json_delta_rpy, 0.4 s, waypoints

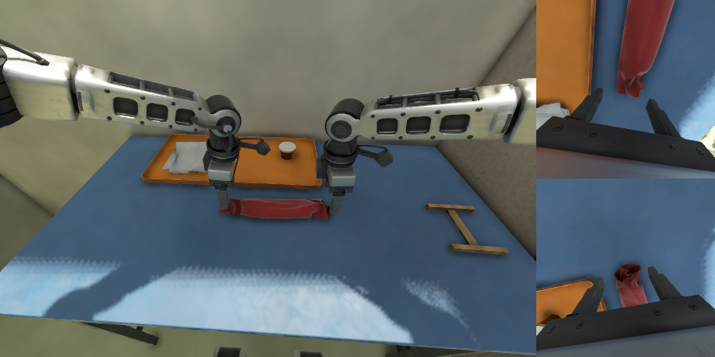R 455 -143 69, 0 -10 -99, -100 2 0, 76. L 462 123 68, 0 9 -100, -100 1 0, 76. Base. Camera 121 3 460, 70 3 -71, 4 -100 0

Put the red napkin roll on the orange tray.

{"right": {"position": {"x": -5.1, "y": -1.4, "z": -56.8}, "rotation": {"roll": 0.0, "pitch": 0.1, "yaw": -0.2}}, "left": {"position": {"x": -13.4, "y": -1.1, "z": -57.0}}, "base": {"forward": -0.1, "left": 0.1, "turn_left": 0.0}}
